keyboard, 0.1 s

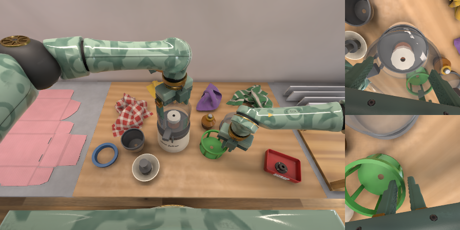R 227 591 258, 0 100 1, 85 0 -53, 20. L 5 426 334, 0 100 0, 79 0 61, 100. Base. Head 0 54. Camera 662, 0 81 58, 100 0 0

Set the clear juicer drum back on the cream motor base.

L> f9 z4
